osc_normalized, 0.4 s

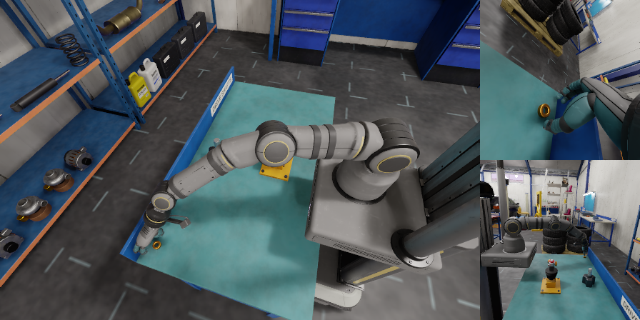R 614 316 41, 16 -7 -98, 39 92 0, 46, tips 12 10 104, 18 68 105, 3 69 105. Base. Camera 266 417 747, 21 -55 -81, -95 -31 -4

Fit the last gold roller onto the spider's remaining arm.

[-0.005, 0.001, -0.171, 0.000, 0.000, 0.000, 0.40, 0.000, 0.068, 0.000, 0.000, -0.051, 0.000, 0.000, -0.065, 0.000, 0.000, 0.000, 0.000]
